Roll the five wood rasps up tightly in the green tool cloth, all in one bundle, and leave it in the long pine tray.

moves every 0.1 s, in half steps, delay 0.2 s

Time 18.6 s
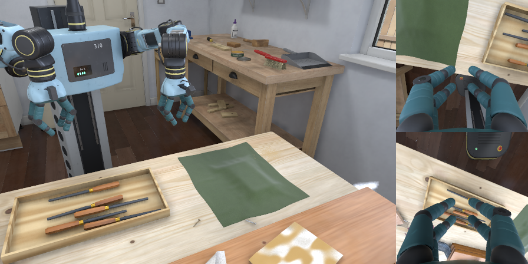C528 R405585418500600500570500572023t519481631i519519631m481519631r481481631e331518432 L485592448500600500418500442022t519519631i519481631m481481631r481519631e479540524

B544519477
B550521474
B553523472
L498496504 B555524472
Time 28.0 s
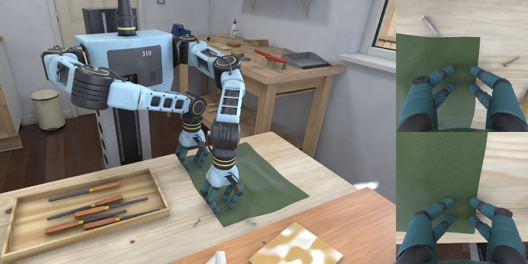C528 R498637451500600500408500460027t519479631i519521631m481521631r481479631e436556413 L519637401500600500408500460027t519522631i519479631m481479631r481521631e526562475

hold
Rt500505500i500496500m500496500r500505500 Lt500495500i500505500m500505500r500495500
hold
R498504502t500505500i500496500m500496500 L498502504t500495500i500505500m500505500r500495500
Rt500505500i500496500m500496500r500505500 Lt500495500i500505500m500505500r500495500
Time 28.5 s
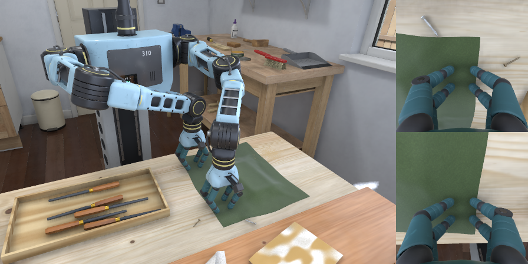C528 R498637451500600500408500460026t519479631i519521631m481521631r481479631e437556414 L519637401500600500408500460026t519521631i519479631m481479631r481521631e526562475

Rt500505500i500496500m500496500r500505500 Lt500495500i500505500m500505500r500495500
Rt500505500i500496500m500496500 Lt500495500i500505500m500505500r500495500
Rt500505500i500496500m500496500r500505500 Lt500495500i500505500m500505500r500495500
Rt500505500i500496500m500496500r500504500 Lt500495500i500505500m500505500r500495500
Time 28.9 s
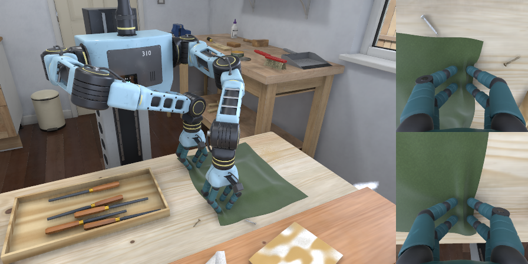C528 R498637451500600500408500460014t519486631i519516631m481516631r481485631e437556414 L519637401500600500408500460013t519514631i519485631m481485631r481515631e527562475

Rt500505500i500496500r500504500 Lt500495500i500505500m500505500r500495500
Rt500505500i500496500m500501500r500504500 Lt500495500i500505500m500505500r500495500
Rt500505500i500496500r500504500 Lt500495500i500505500m500505500r500495500
Rt500504500i500496500r500504500 Lt500495500i500505500m500505500r500495500
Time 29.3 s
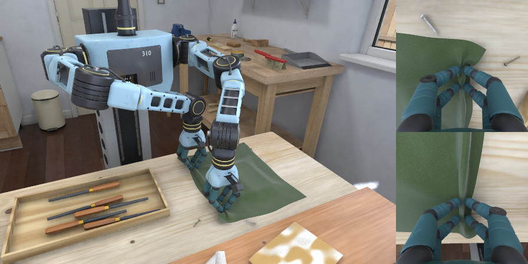C528 R498637451501600500408500460004t519492631i519512631m481512630r481490631e437556414 L519637401500600500408500460002t519508631i519490631m481490631r481509631e527562475

Rt500505500i500501500r500504500 Lt500494500i500506500m500506500r500494500
Rt500500499r500504500 Lt500499499i500507499m500507499r500493499
Rm500501501r500504501 Lt500495497i500507497m500507497r500494497
Rt500499500r500504501 Lt500489495i500515493m500515493r500485493
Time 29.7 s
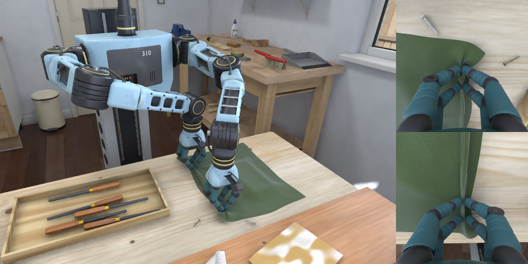C528 R498637452501600500408501460000t519495632i519511631m481514631r481494631e437556414 L519637401500600500408500460000t519506632i519491633m481492633r481508632e527562475

Rt500504499i500495499m500497499r500503498 Lt500484492i500521488m500522488r500478488
Rt500509496i500488495m500489495r500509494 Lt500482492i500524487m500524487r500476487
Rt500513494i500482492m500482492r500515490
Rt500514493i500481491m500482492r500517490
